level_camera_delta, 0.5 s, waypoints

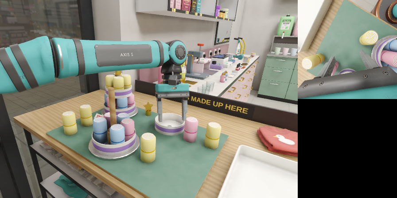R 87 297 579, 4 96 -28, -99 0 -14, 76. Camera 446, 0 36 93, 100 -1 0

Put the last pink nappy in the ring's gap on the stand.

R586507571474467492500
